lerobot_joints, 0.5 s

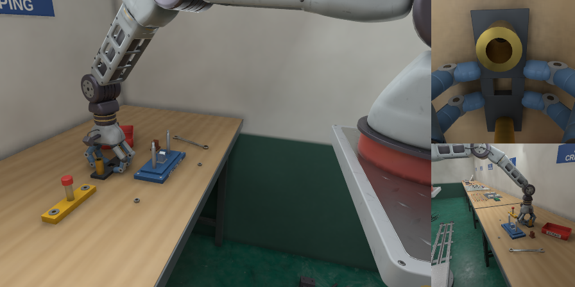R joints 20 80 56 0 44 -19, 840 -241 -1, 0 0 -100, 100 -1 0, 38, tips 18 -28 131, 18 26 130, -18 27 130, -18 -27 130. Torso joints 576. Base. Camera 369 401 416, 21 -89 -40, -97 -24 4
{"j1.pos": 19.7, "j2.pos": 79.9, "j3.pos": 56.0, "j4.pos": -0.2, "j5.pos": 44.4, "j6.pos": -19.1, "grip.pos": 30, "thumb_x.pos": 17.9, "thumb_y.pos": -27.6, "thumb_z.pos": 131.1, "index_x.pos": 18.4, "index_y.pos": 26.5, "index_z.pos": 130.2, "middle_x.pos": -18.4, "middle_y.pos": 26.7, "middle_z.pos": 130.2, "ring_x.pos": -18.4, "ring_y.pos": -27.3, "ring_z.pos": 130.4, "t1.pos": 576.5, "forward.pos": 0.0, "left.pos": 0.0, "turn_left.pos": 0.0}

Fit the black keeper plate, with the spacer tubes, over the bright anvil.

{"j1.pos": 21.5, "j2.pos": 68.5, "j3.pos": 69.2, "j4.pos": -0.2, "j5.pos": 42.4, "j6.pos": -20.9, "grip.pos": 19, "thumb_x.pos": 18.1, "thumb_y.pos": -14.9, "thumb_z.pos": 126.2, "index_x.pos": 18.4, "index_y.pos": 7.0, "index_z.pos": 121.8, "middle_x.pos": -18.4, "middle_y.pos": 7.1, "middle_z.pos": 121.8, "ring_x.pos": -18.4, "ring_y.pos": -7.4, "ring_z.pos": 121.9, "t1.pos": 576.7, "forward.pos": 0.0, "left.pos": 0.0, "turn_left.pos": 0.0}
